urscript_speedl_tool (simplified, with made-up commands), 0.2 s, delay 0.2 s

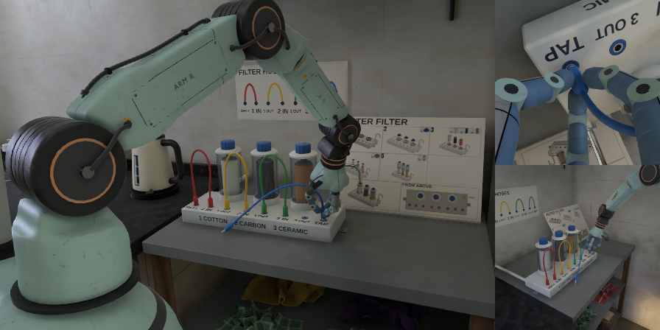R 177 419 1030, -9 94 33, -28 -35 90, 9, tips 0 -12 146, 12 7 147, -10 6 147. Base. Camera 495, -2 27 96, 100 6 0

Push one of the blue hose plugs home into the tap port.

speedl(in_tool([0.001, -0.005, 0.008, 0.00, 0.00, 0.00]), a=5)
rq_move(255)
set_thumb([0.000, 0.000, 0.000])
set_index([0.000, 0.000, 0.000])
set_middle([0.000, 0.000, 0.000])
set_base([0.000, 0.000, 0.00])
